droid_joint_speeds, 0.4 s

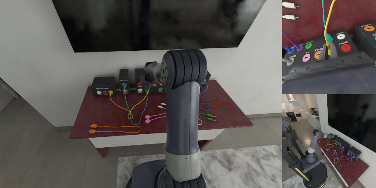R joints -4 39 79 -3 41 7, 634 32 120, 38 -1 -92, 3 100 0, 11. Torso joints 403. Base. Head -6 46. Camera 22 146 676, 69 -7 -72, -10 -100 0

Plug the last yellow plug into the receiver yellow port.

[-0.01, 0.05, -0.09, -0.03, 0.04, 0.02, 1.00, 0.000, 0.000, 0.000, 0.000, 0.00, 0.00]
